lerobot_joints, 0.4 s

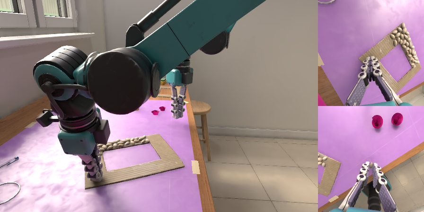R joints 18 49 152 0 90 31, 528 -340 46, 0 0 -100, -75 -66 0, 9. L joints -10 72 128 17 87 9, 718 -17 22, 0 -30 -95, 0 -95 30, 0. Torso joints 165. Camera 556 367 334, 5 -93 -35, -100 -6 2
{"right_j1.pos": 18.0, "right_j2.pos": 49.3, "right_j3.pos": 152.1, "right_j4.pos": -0.2, "right_j5.pos": 89.9, "right_j6.pos": 30.9, "right_grip.pos": 8, "left_j1.pos": -9.8, "left_j2.pos": 72.3, "left_j3.pos": 128.1, "left_j4.pos": 17.1, "left_j5.pos": 86.8, "left_j6.pos": 9.2, "left_grip.pos": 0, "t1.pos": 165.1}

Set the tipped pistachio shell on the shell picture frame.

{"right_j1.pos": 6.3, "right_j2.pos": 49.6, "right_j3.pos": 151.8, "right_j4.pos": -0.3, "right_j5.pos": 90.0, "right_j6.pos": 39.2, "right_grip.pos": 6, "left_j1.pos": -9.8, "left_j2.pos": 72.6, "left_j3.pos": 128.2, "left_j4.pos": 17.1, "left_j5.pos": 86.8, "left_j6.pos": 9.2, "left_grip.pos": 0, "t1.pos": 164.9}
